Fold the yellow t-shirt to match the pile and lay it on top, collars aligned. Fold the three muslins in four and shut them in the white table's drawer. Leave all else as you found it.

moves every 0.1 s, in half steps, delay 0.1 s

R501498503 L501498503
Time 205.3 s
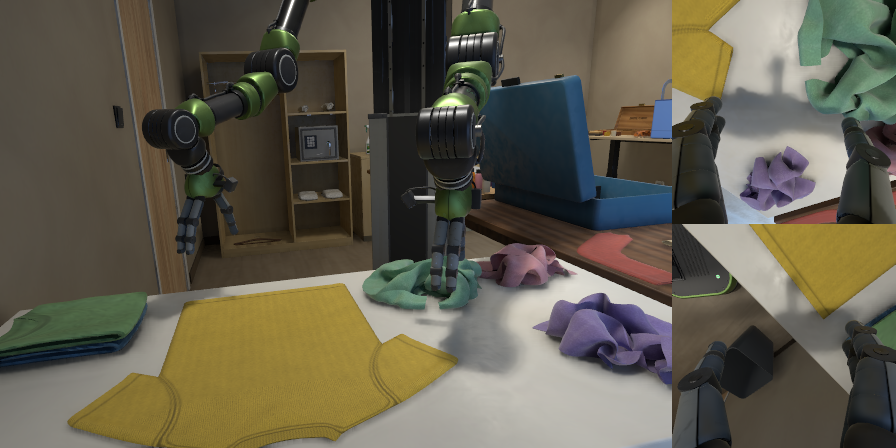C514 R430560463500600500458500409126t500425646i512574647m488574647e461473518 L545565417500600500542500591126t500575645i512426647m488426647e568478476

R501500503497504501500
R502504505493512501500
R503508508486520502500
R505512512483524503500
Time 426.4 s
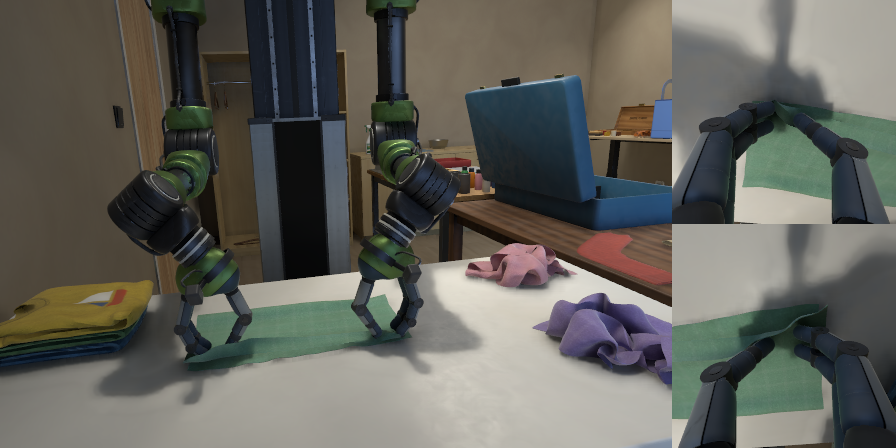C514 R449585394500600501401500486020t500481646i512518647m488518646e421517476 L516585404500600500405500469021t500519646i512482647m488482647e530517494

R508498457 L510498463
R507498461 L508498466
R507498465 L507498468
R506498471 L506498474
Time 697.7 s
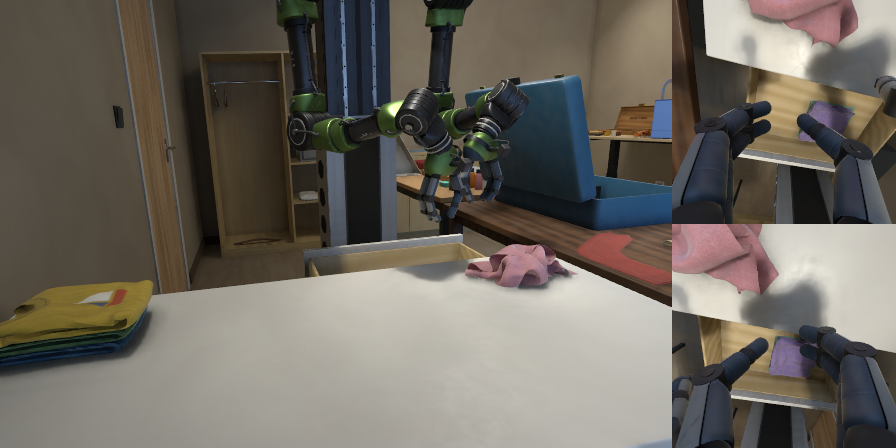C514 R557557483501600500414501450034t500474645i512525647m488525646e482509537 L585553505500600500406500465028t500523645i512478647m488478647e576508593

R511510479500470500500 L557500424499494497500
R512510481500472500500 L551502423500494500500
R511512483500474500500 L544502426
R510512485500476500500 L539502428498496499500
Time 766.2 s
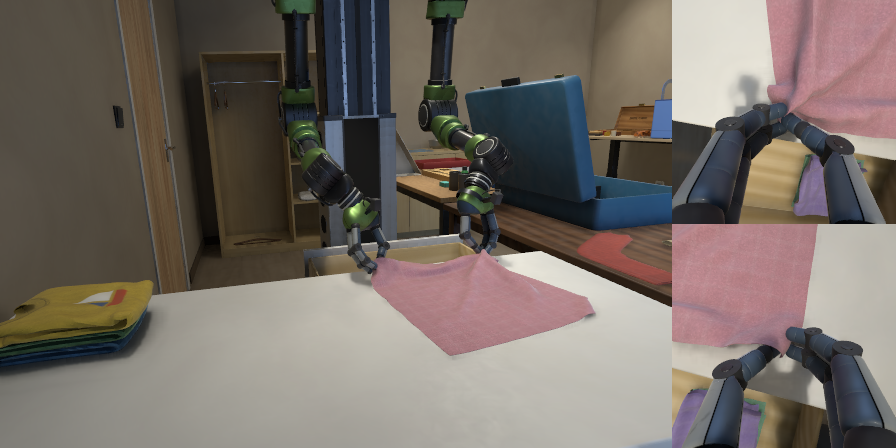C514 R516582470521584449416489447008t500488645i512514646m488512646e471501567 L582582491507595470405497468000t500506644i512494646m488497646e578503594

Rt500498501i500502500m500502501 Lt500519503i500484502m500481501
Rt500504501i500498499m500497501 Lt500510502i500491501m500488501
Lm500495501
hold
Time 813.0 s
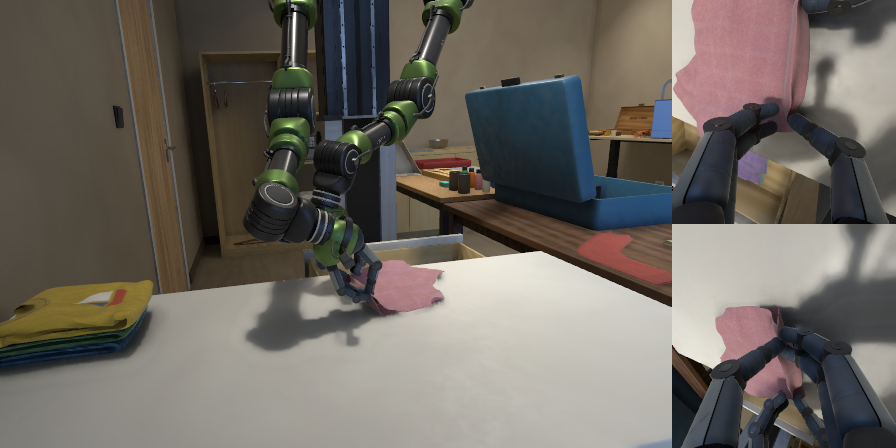C514 R508580430540589519413544479000t500493644i512504645m488502646e474498492 L501581459534594496411531467018t500518644i512483646m488483645e547492532

hold
hold
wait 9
L496484512493498501500
L492470521486496502500
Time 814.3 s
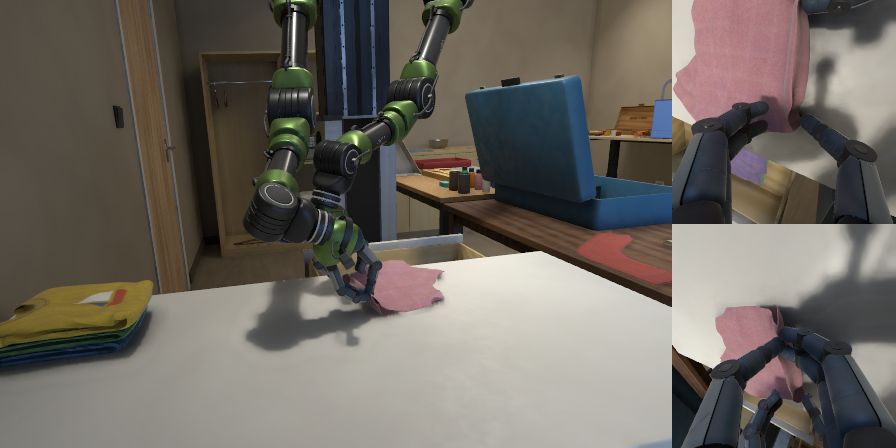C514 R508580430540589519413544479000t500493644i512504645m488502646e474498492 L501581459534594496411531467034t500526645i512475647m488475646e547492532

L493454528483496507500
L500444527484494514500
L510448521487492520500
L520460513488490523500
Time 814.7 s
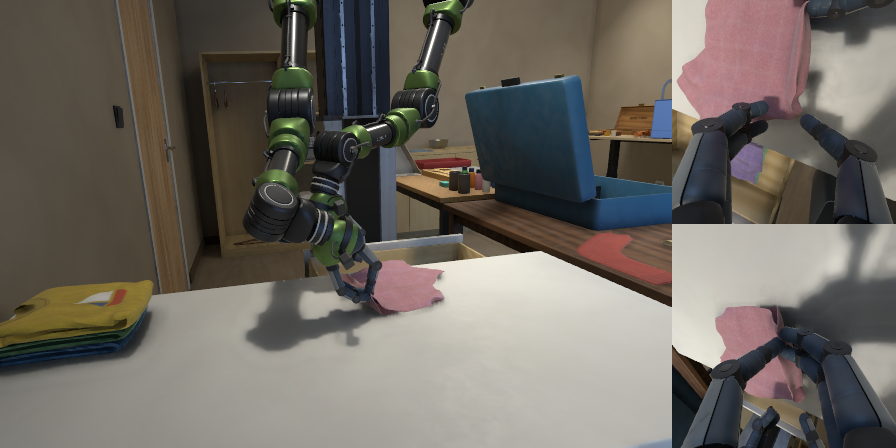C514 R508580430540589519413544479000t500493644i512504645m488502646e474498492 L500574462531595489411524462034t500526645i512475647m488475646e552500541

L538472508493486523500
L556480509495484522500
L576486510497484523500
L588490509497484523500
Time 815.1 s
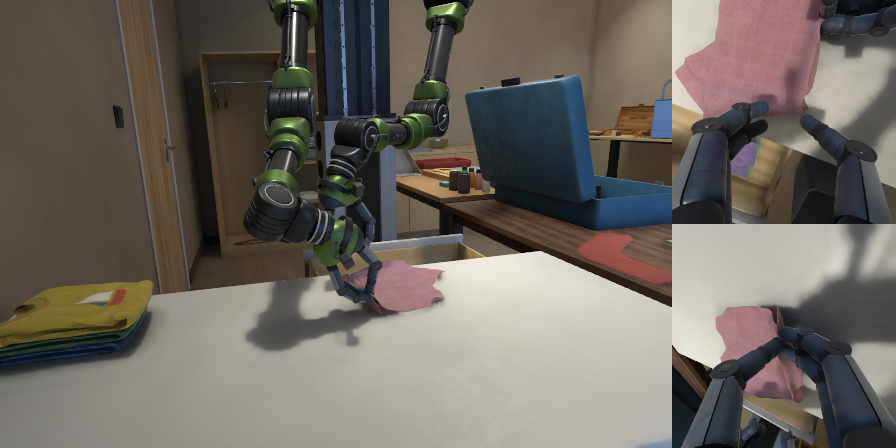C514 R508580430540589520413544479000t500493644i512504645m488502646e474498492 L505568464518597485412509454034t500526645i512475647m488475646e561506550

L588492504497482523500
L584494498498482521500
L576498487503482517500
L572502474504484513500
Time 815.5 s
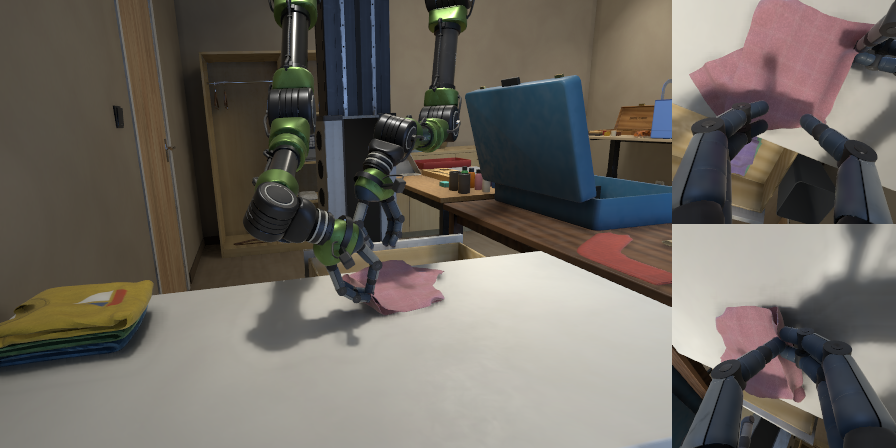C514 R509580430540589519413544479000t500493644i512504645m488502646e474498492 L520566464505599485417496445034t500526645i512475647m488475646e572510559

L566502459505484512500
L560502452505484512500
L544502448506486510500
L531506448505490507500
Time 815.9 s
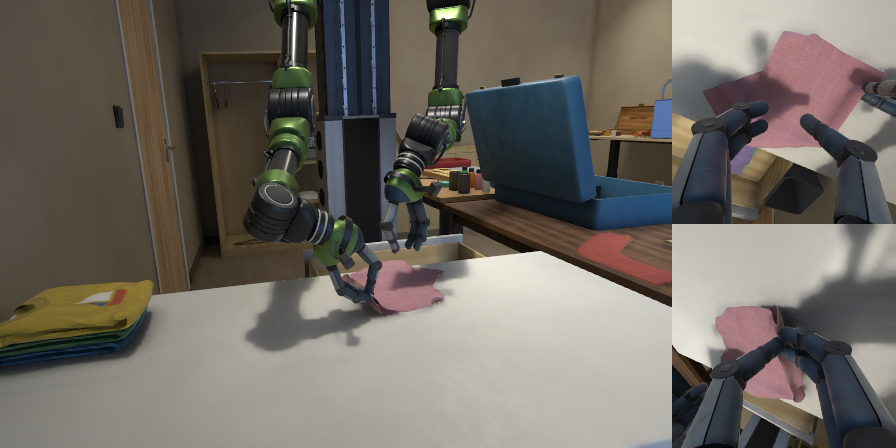C514 R508580430540589519413544479000t500493644i512504645m488502646e474498492 L532567458498599489423491437034t500526645i512475647m488475646e574510558

L521512450506492505500
L516518452505494503500
L510524454505496503500
L506524458506496501500
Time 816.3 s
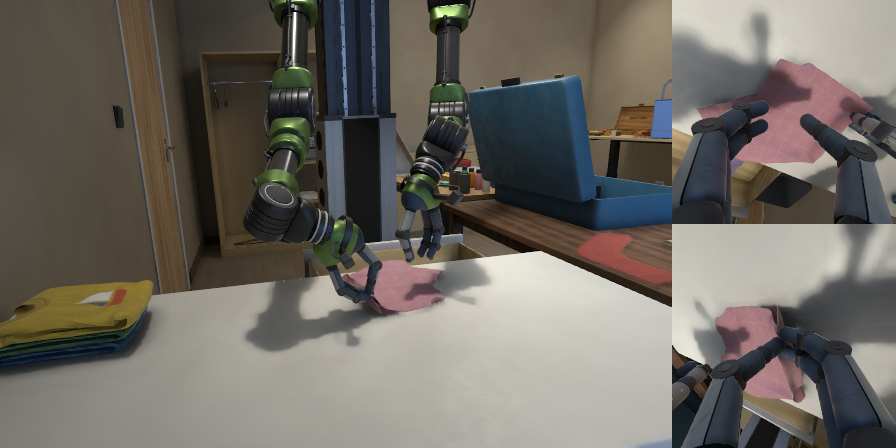C514 R508580430540589519413544479000t500493644i512504645m488502646e474498492 L537569448494600492427491432034t500526645i512475647m488475646e574507548

L506516471
hold
hold
hold
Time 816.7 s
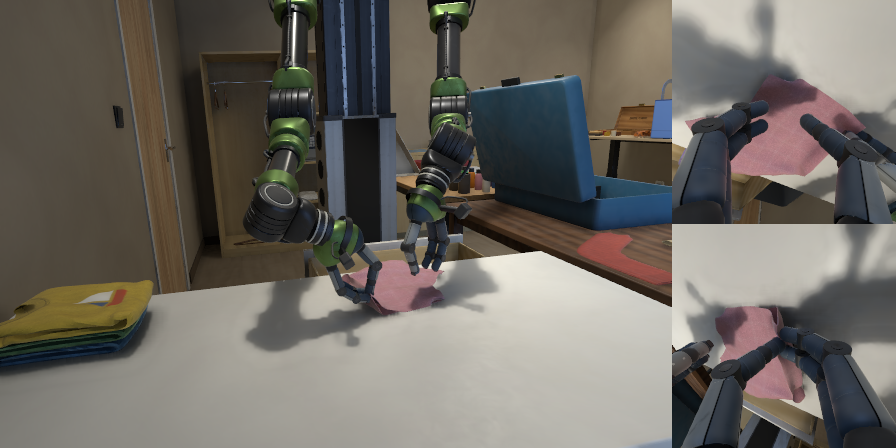C514 R508581430540589520413544479000t500493644i512504645m488502646e474498492 L537573442494600496429493430034t500526645i512475647m488475646e573504541

hold
hold
L495510497501500498500
L490520493503500495500
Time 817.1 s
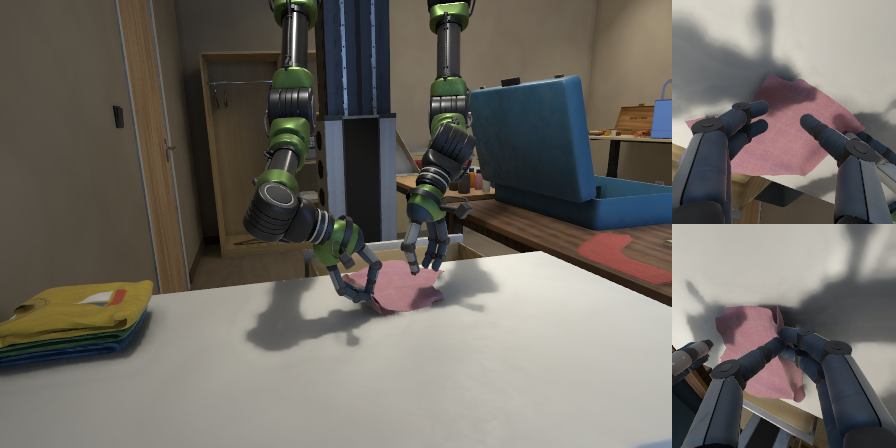C514 R508580430540589519413544479000t500493644i512504645m488502646e474498492 L537573442494600495429492430034t500526645i512475647m488475646e573504541

L489528490505500494500
L489528490505500494500
L493530492505500494500
L495528493503502495500
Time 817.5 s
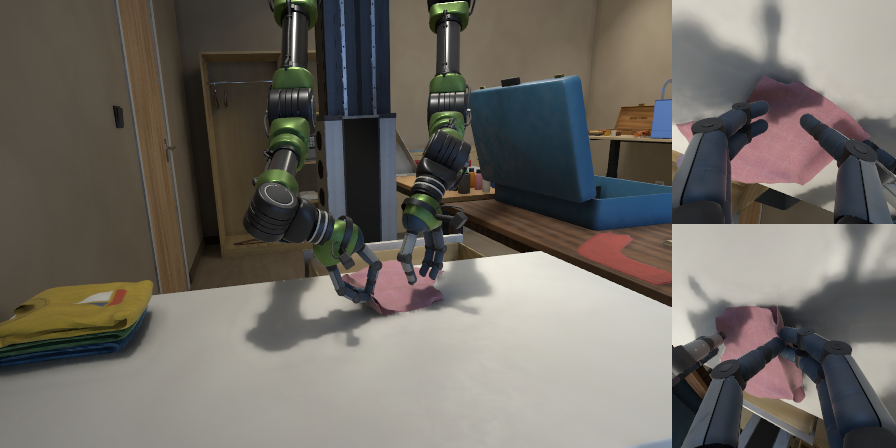C514 R508580430540589519413544479000t500493644i512504645m488502646e474498492 L536577441497600498428497430034t500526645i512475647m488475646e571502536

L497530496
L496528498
L498520499
hold
